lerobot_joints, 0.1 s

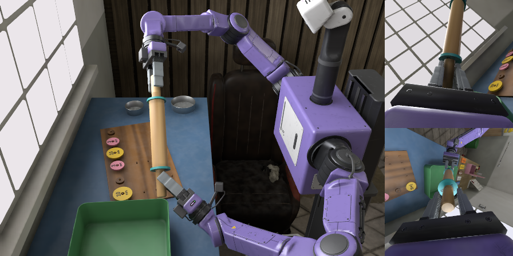R joints 135 25 59 66 148 87 164, 557 -28 1187, -1 78 -63, -34 59 74, 40. L joints 101 73 53 121 -104 61 90, 544 189 1010, 71 -55 44, 0 -63 -77, 26. Torso joints 643. Base. Camera 525 987 1734, -6 -82 -57, -100 7 0
{"right_j1.pos": 135.3, "right_j2.pos": 25.2, "right_j3.pos": 59.3, "right_j4.pos": 65.5, "right_j5.pos": 147.9, "right_j6.pos": 86.8, "right_j7.pos": 164.4, "right_grip.pos": 42, "left_j1.pos": 100.6, "left_j2.pos": 73.0, "left_j3.pos": 53.4, "left_j4.pos": 121.4, "left_j5.pos": -104.2, "left_j6.pos": 60.6, "left_j7.pos": 89.7, "left_grip.pos": 28, "t1.pos": 642.7, "forward.pos": 0.0, "left.pos": 0.0, "turn_left.pos": 0.0}

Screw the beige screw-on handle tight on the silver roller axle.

{"right_j1.pos": 134.9, "right_j2.pos": 25.7, "right_j3.pos": 60.5, "right_j4.pos": 66.0, "right_j5.pos": 146.7, "right_j6.pos": 86.6, "right_j7.pos": 158.8, "right_grip.pos": 42, "left_j1.pos": 100.4, "left_j2.pos": 72.8, "left_j3.pos": 53.5, "left_j4.pos": 121.4, "left_j5.pos": -104.2, "left_j6.pos": 61.5, "left_j7.pos": 89.5, "left_grip.pos": 0, "t1.pos": 642.9, "forward.pos": 0.0, "left.pos": 0.0, "turn_left.pos": 0.0}
